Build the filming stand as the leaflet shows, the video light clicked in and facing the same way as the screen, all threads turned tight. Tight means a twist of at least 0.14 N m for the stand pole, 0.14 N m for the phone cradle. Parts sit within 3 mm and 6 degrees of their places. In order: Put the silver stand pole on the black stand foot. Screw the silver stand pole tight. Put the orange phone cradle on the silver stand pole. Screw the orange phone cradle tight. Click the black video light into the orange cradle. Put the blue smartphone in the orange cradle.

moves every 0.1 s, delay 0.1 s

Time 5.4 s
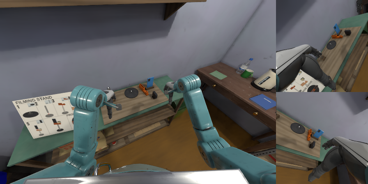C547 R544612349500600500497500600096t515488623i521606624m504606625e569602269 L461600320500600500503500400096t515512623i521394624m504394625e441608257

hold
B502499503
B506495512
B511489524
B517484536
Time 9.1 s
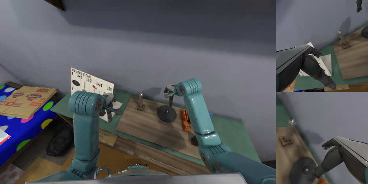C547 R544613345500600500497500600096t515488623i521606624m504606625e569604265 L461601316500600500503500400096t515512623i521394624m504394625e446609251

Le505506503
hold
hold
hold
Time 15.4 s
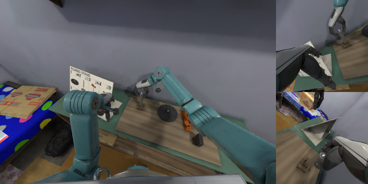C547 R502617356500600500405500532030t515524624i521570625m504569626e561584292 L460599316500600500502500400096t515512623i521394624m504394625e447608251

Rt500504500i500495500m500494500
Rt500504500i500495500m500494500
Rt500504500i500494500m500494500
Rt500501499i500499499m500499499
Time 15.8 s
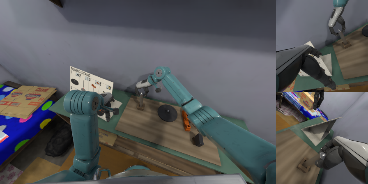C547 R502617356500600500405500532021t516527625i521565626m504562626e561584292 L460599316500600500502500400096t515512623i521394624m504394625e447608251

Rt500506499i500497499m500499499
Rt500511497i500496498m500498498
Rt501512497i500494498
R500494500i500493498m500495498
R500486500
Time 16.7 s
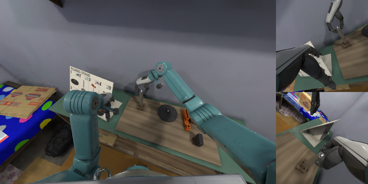C547 R502606355500600500405500531018t516529624i522565625m504560625e564580294 L460599316500600500502500400096t515512623i521394624m504394625e447608251

R554480487500489500500i499492498m500499500e543492496
R560490485500489500500
R561498485499488500500
R561501485499488500500
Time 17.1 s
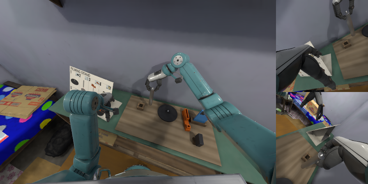C547 R525599350500600501401500517018t515529624i522565626m504560625e581578291 L459599316500600500502500400096t515512623i521394624m504394625e447608252

R557504486499489500500
R549507488499490499500
R537510491499492499500
R525512494500495500500
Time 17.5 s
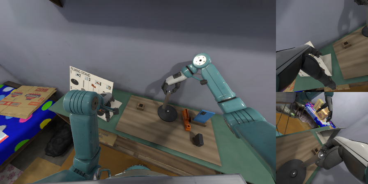C547 R547601344500600500400500502018t515529624i522565626m504560625e593577285 L459599316500600500502500400096t515512623i521394624m504394625e447608252

R515512496500497500500
R508511498
R503507499
R501504500
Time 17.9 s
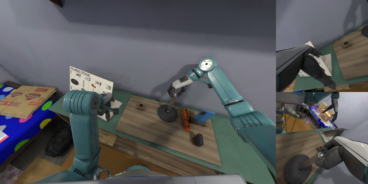C547 R552605343500600500400500498018t515529624i522565626m504560625e595578282 L460599316500600500502500400096t515512623i521394624m504394625e447608252

R500502500
hold
hold
hold
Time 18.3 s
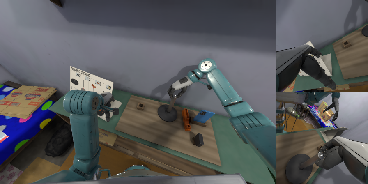C547 R553606343500600500400500498018t515529624i522565626m504560625e595578282 L460599316500600500502500400096t515512623i521394624m504394625e447608252

R500498500
R499497501
R498498501i499490497
R496501502
R497502502
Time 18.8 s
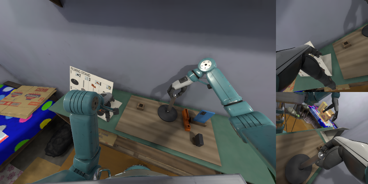C547 R552606343500600500400500498018t515529624i522565625m504560625e594578283 L460599316500600500502500400096t515512623i521394624m504394625e447608252

R499502501
R500502500
R500503499
R500505499
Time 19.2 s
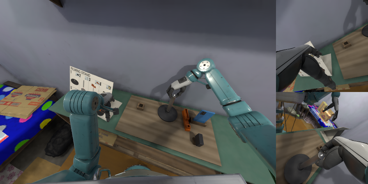C547 R551606344500600500400500498018t515529624i521565625m504560625e594578283 L460599316500600500502500400096t515512623i521394624m504394625e447608252

R500507500
R500500500
hold
hold
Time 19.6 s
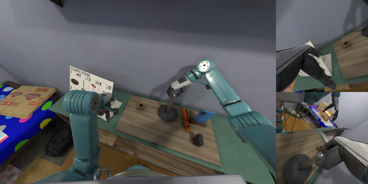C547 R551606344500600500400500498018t515529624i521564625m504560625e594578283 L460599316500600500502500400096t515512623i521394624m504394625e447608251

hold
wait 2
R500499500
R500498500
R501497500
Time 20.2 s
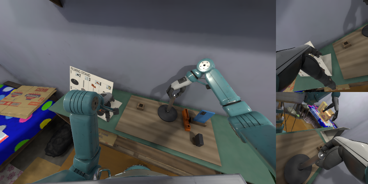C547 R551606344500600500400500498018t515529624i521564625m504560625e594578283 L460599316500600500502500400096t515512623i521394624m504394625e447608252

R502498500499500501500
R502500500499500502500
R501502500499500501500
R501503500
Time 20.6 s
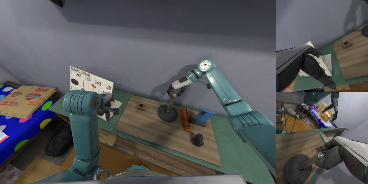C547 R552606343498600499400498498018t515529624i521564625m504560625e594578283 L460599316500600500502500400096t515512623i521394624m504394625e447608252

R500503500
R500503500
R500505500
R500507500t503510498i499491498
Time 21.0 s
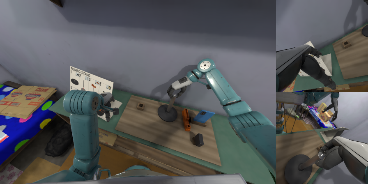C547 R552607344499600499400499498018t515529624i521564625m504560625e594578283 L460599316500600500502500400096t515512623i521394624m504394625e447608252

R500498500
hold
hold
hold
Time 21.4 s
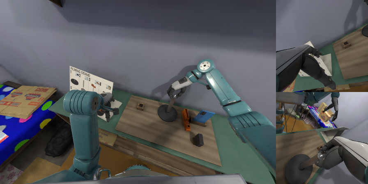C547 R552607343499600498400499498018t516528625i521564626m504560625e594578283 L459599316500600500502500400096t515512623i521394624m504394625e447608251

hold
hold
R500499500
R500497500
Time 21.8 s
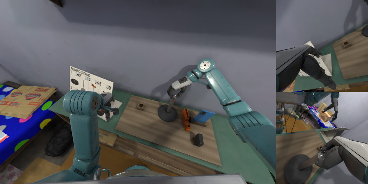C547 R552606343499600499400499498018t516528625i521564626m504560625e594578283 L460599316500600500502500400096t515512623i521394624m504394625e447608252

R500496500
R500496500
R499497500
R499499501t501511497
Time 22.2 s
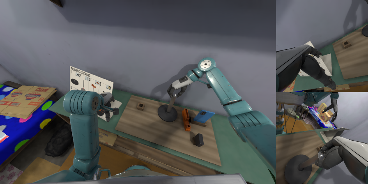C547 R552605343499600499400499498018t516528625i521564626m504560625e594577283 L460599316500600500502500400096t515512623i521394624m504394625e447608252

R500502500
R500503500
R500503500
R500504500
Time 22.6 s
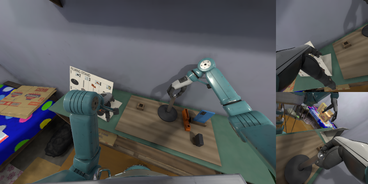C547 R552606344499600499400499498018t516529624i521564626m504560625e594578283 L460599316500600500502500400096t515512623i521394624m504394625e447608252

R500505500
R500500500
hold
hold
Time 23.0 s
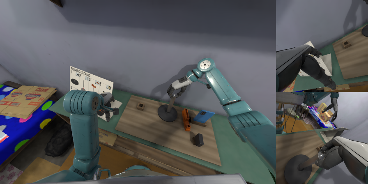C547 R552606344499600499400499498018t516529624i521564626m504560625e594578283 L460599316500600500502500400096t515512623i521394624m504394625e447608252

hold
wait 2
R500497500
R500494500501500501500
hold
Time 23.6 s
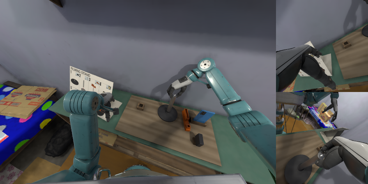C547 R552605344498600499400498498018t516529624i521564626m504560625e594577283 L460599316500600500502500400096t515512623i521394624m504394625e447608252

R501498499501500500500
R500500499501500500500
R500500500t500511497
hold
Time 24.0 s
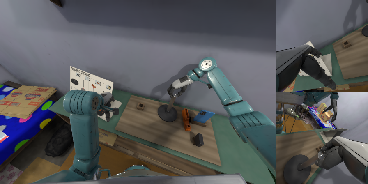C547 R552605344498600500400498498018t516529624i521564626m504560625e594578283 L460599316500600500502500400096t515512623i521394624m504394625e447608252

hold
hold
hold
R500500498
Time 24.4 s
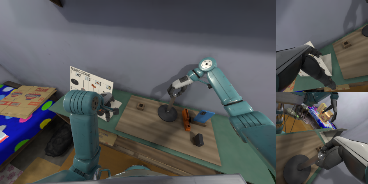C547 R552605344498600500400498498018t515529624i521564626m504560625e594578283 L460599316500600500502500400096t515512623i521394624m504394625e447608252

R501501498
R501502499
R500503500
R500504500
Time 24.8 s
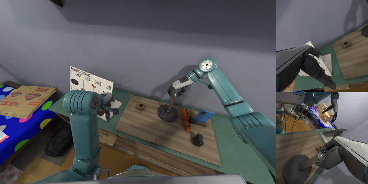C547 R552605343498600500400498498018t515529624i521564626m504560625e594578282 L460599316500600500502500400096t515512623i521394624m504394625e447608252

R500504500
R500504500
R500505500
R500504500
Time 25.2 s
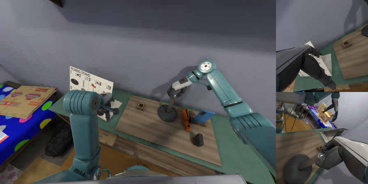C547 R552607343498600500400498498018t515529624i521564626m504560625e594579282 L460599316500600500502500400096t515512623i521394624m504394625e447608252

R500503500
hold
Rt503511497m501499500
R499500499
hold
R500500499
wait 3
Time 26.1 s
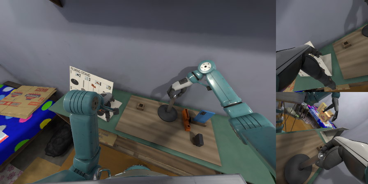C547 R552608343498600501400498498018t515528624i521564626m504560625e594579282 L460599316500600500502500400096t515512623i521394624m504394625e447608251

R499500499e504497500
Re511490500
Re515484500
Re516481500
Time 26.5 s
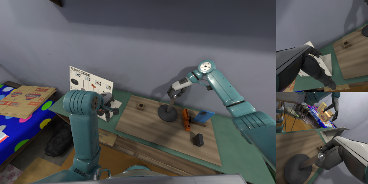C547 R552607343498600501400498498018t515528624i521564626m504560625e598575282 L459599316500600500502500400096t515512623i521394624m504394625e447608252

Re515481500
Re513481500
Re512480501
R499500499500504500500e512483498
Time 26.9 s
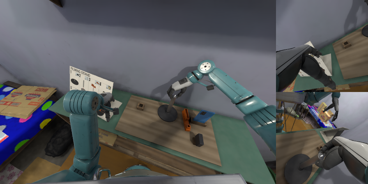C547 R552608343498600501400498498018t515528624i521564626m504560625e603567282 L460599316500600500502500400096t515512623i521394624m504394625e447608252

R499500499500513500500t504511498m500500499e514491491
R500500499500524501500
R500500499500536501500
R500500499500544500500
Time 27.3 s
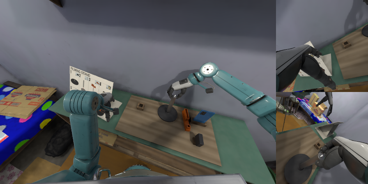C547 R552608343499600501405498530019t515528624i521563626m504561625e610564276 L459599316500600500502500400096t515512623i521394624m504394625e447608252

R500500499500548500500
R500500499500548501500
R499500499500548501500
R499500499500549501500
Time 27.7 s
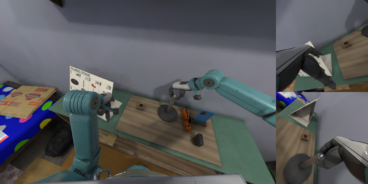C547 R553608343500600501446499584018t515529624i521564626m504561625e615564270 L459599316500600500502500400096t515512623i521394624m504394625e447608252

R499500499501551500500
R499500500501552500500
R499500500501554500500
R499500500501553500500
